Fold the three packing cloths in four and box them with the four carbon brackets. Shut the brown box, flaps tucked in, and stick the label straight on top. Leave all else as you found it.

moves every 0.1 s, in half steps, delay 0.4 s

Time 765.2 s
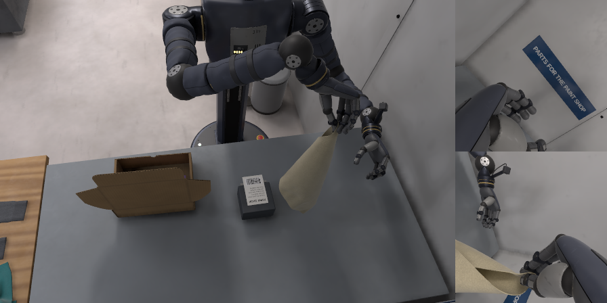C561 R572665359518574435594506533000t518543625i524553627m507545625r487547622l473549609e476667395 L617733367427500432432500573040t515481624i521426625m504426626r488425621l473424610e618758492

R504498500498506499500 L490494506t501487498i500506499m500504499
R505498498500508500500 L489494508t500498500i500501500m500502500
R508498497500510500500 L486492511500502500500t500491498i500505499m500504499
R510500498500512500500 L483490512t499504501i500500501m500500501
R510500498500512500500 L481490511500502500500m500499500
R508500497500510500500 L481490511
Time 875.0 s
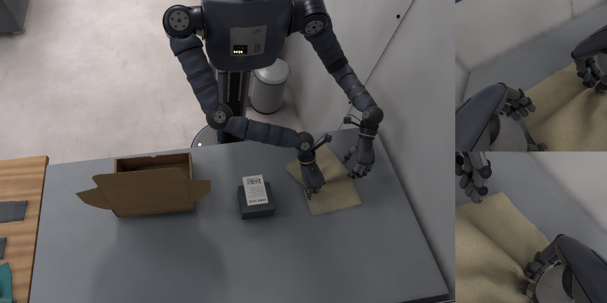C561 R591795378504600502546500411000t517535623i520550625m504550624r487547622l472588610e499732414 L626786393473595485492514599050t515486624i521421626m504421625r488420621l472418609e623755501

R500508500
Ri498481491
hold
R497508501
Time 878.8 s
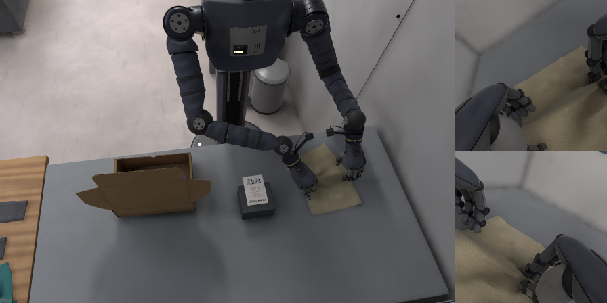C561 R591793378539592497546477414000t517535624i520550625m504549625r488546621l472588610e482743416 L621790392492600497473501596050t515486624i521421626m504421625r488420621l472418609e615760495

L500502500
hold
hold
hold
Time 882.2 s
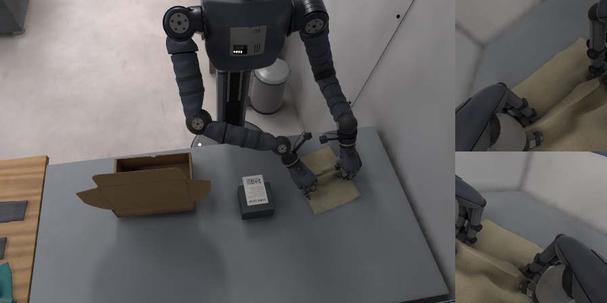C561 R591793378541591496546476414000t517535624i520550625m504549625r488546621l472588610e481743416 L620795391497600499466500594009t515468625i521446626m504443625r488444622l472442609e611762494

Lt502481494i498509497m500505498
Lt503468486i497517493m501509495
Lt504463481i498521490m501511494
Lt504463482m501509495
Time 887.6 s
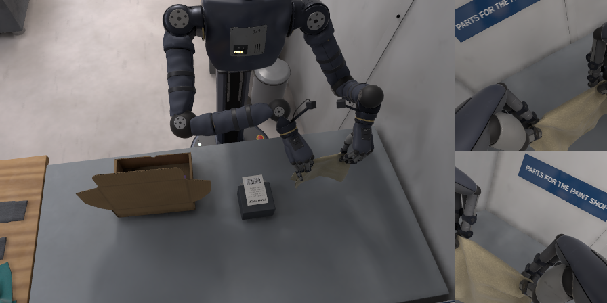C561 R574744373534593484531473409000t517535624i520549625m504549625r487547622l472588610e471725402 L606744382476597492488505599000t515463625i521448626m504450625r488453622l472451609e623752469

hold
hold
hold
hold
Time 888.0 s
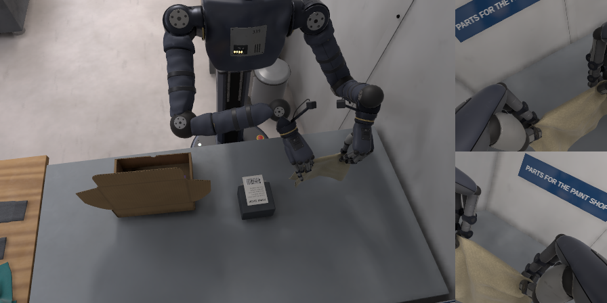C561 R574744373534593484531473409000t517535624i520549625m504549625r487547622l472588610e471725402 L606744382476597492488505599000t515463625i521448626m504450625r488453622l472451609e623752469

hold
hold
hold
hold
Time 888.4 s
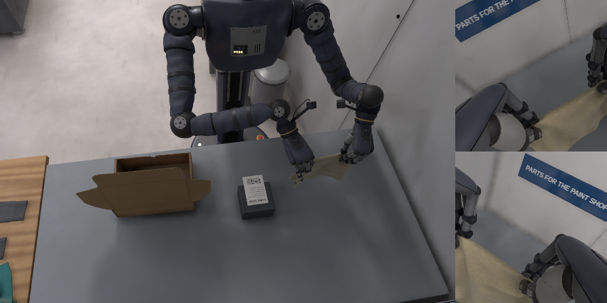C561 R574744373534593484531473409000t517535624i520549625m504549625r487547622l472588610e471725402 L606744382476597492488505599000t515463625i521448626m504450625r488453622l472451609e623752469

hold
hold
hold
hold
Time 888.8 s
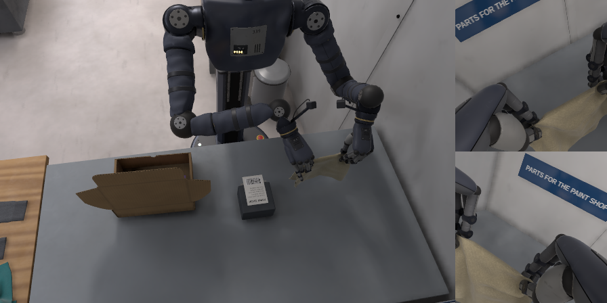C561 R574744373534593484531473409000t517535624i520549625m504549625r487547622l472588610e471725402 L606744382476597492488505599000t515463625i521448626m504450625r488453622l472451609e623752469

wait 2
R490496502500502500500 L491496500500502500500
R481490502 L483490498500504500500
R470486503500502500500 L471484499498506499500
R462482504500504500500e470490494 L462480499498508499500
R453478506500506500500 L453476500498508499500
R448474506500506500500 L447474499498508499500
R445474507500504500500 L445474498498510499500
R444474506500504500500 L445476498498510499500
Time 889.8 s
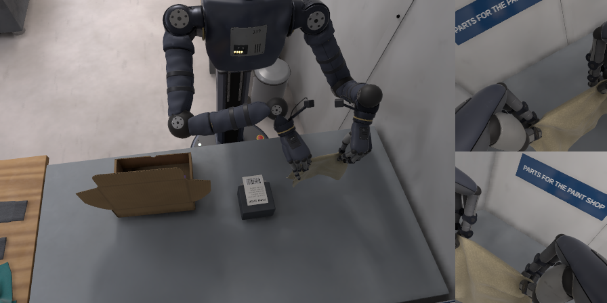C561 R571742374534593484530473409000t517535624i520549625m504549625r487547622l472588610e468725401 L603743382476597492491506599000t515463625i521448626m504450625r488453622l472451609e623752467

R441480507500504500500 L444478497498510499500
R442484505499506502500 L443482499496510498500e476500468
R440488504499506502500e451490505 L441486498496510498500
R440490504500506500500e447490508 L442490496498510499500
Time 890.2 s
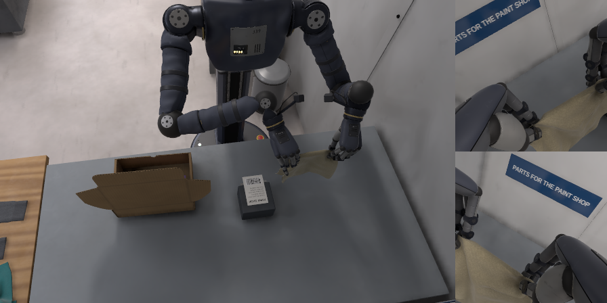C561 R560737375534592482527473408000t517535624i520549625m504549625r487547622l472588610e460724401 L592737382476597492497507600000t515463625i521448626m504450625r488453622l472451609e621751461

R440492504500506500500 L440492495496512498500
R438496503500506500500 L439496497496510498500
R438498503500506500500 L439498497496510498500
R441498502500506500500 L440498495498510499500
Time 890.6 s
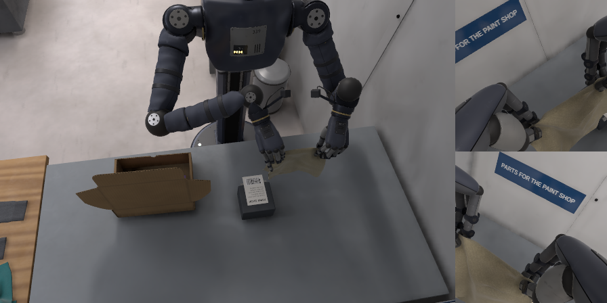C561 R548734376532593480523472407000t517535624i520549625m504549625r487547622l472588610e449723402 L580734381477597492504509599000t515463625i521448626m504450625r488453622l472451609e616750455

R445498502500504500500 L446498496498510499500
R453498501500504500500 L455496496498508499500
R465498503e465488512 L466498497498506499500
R477498502500502500500 L476498499498504499500
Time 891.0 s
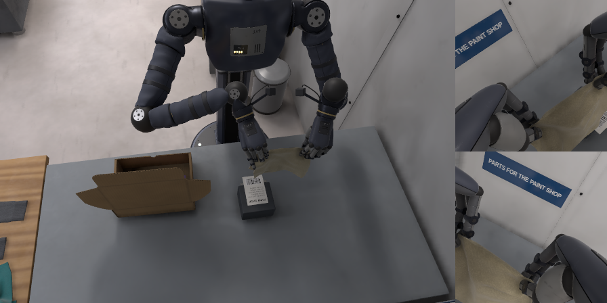C561 R535732377532592479519472406000t517535624i520549625m504549625r487547622l472588610e438722405 L567733380478597492512511599000t515463625i521448626m504450625r488453622l472451609e611750450

R488498501 L489500499
hold
R500500500 L500500500
hold
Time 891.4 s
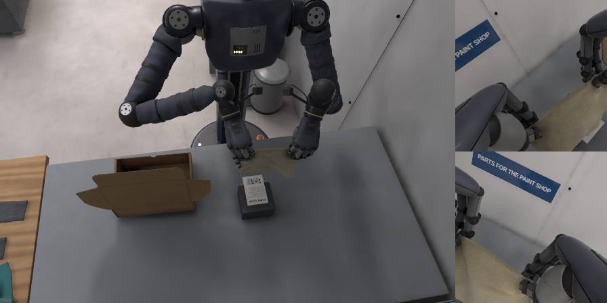C561 R524732377532592478516472405000t517535624i520549625m504549626r487547622l472588610e428721409 L557732379478597492518512598000t516463625i521448626m504450625r488453622l472451609e606750445

hold
B500500499
B500500491
B500500478
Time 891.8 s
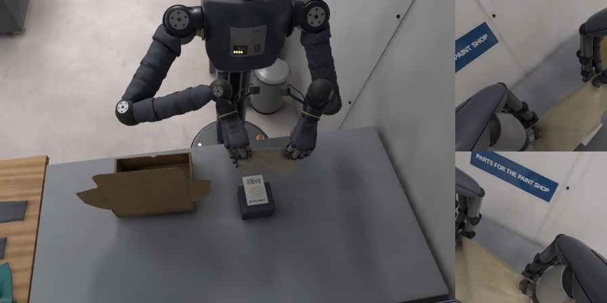C561 R523732377531592477516471405000t517535624i520549625m504549626r487547622l472588610e426720410 L555732379478597492519513597000t516463625i521448626m504450625r488453622l472451609e605750445

B500500462
R496500500 L496500500 B500500449
B500500438
R495500502 L496500500 B500500431
L497498501 B500500427
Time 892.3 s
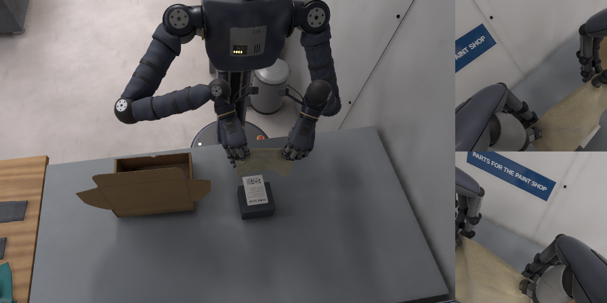C561 R520732377531592477513472405000t517535624i520549625m504549626r487547622l472588610e424720412 L552732378478597492521513597000t516463625i520448626m504450625r488453622l472451609e604750442

L499498502 B500500426
B500500429
B500500435
B500500443
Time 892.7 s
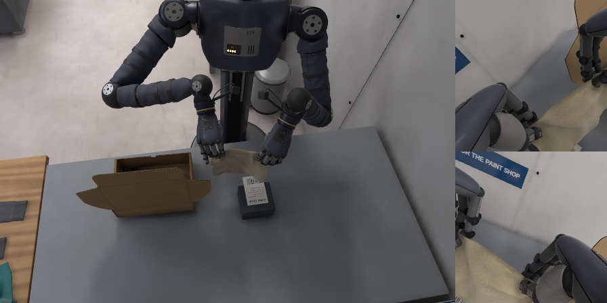C561 R498732379526592472496472404000t516535624i520549625m504550626r487547622l472588610e410720430 L530732374477597496538513592000t516463625i520448626m504450625r488453622l472451609e592750429

B500500455
R503498499 L504500500 B500500469
B500500484
R505500498 L505500498
